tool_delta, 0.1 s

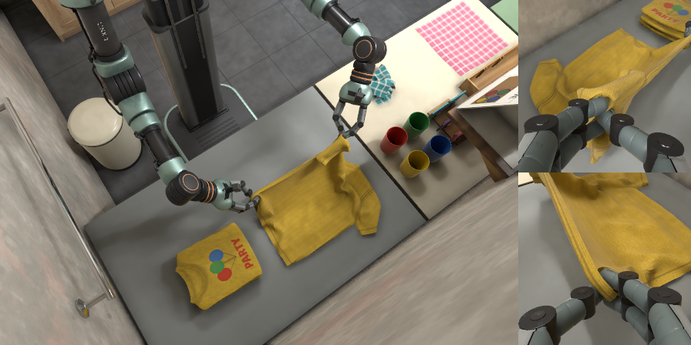R -12 1099 303, 74 67 8, 11 -1 -99, 0, tips 0 -6 146, 12 3 147, -12 5 148. L 255 1017 480, -21 65 -73, -96 2 29, 0, tips 0 2 146, 12 -5 147, -12 -6 148. Base. Camera 1197, 1 94 33, 100 -1 0

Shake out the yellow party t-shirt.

R478474504503496498500t500527482i500477486m500475486 L469522499497496502501t500472482i500521488m500524487 B500500500
